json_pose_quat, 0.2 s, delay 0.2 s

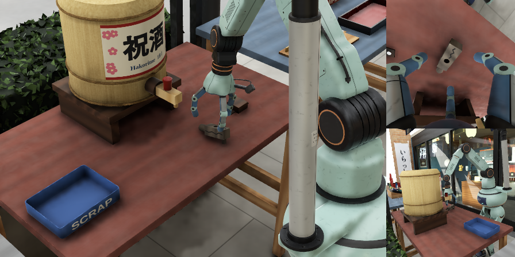R 448 -24 77, -2 15 -99, -9 98 15, 100, tips 0 -58 146, 50 29 147, -51 29 146. Base. Camera -586 887 1048, 63 -50 -59, -63 -78 0
{"arm": {"position": [0.448, -0.024, 0.077], "rotation": [0.006, 0.046, -0.996, -0.077], "gripper": 0.100, "thumb": [0.000, -0.058, 0.146], "index": [0.050, 0.029, 0.147], "middle": [-0.051, 0.029, 0.146]}, "base": [0.000, 0.000, 0.000]}

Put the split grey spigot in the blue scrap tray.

{"arm": {"position": [0.444, -0.023, 0.063], "rotation": [0.007, 0.046, -0.995, -0.091], "gripper": 0.077, "thumb": [0.000, -0.046, 0.146], "index": [0.040, 0.023, 0.147], "middle": [-0.040, 0.023, 0.146]}}
